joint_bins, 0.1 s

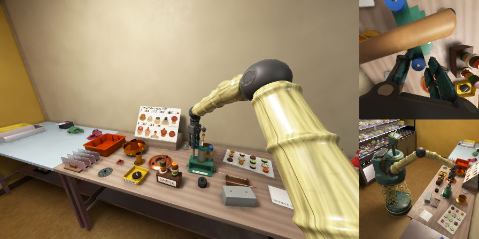R joints 134 6 14 76 -17 -60 160, 896 -173 1008, 1 0 -100, -56 83 -1, 39. Torso joints 560. Base. Camera 143 -8 1452, 94 -8 -32, -8 -100 0

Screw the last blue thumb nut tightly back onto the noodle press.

127 132 134 127 120 125 105 89 128 128 128 128
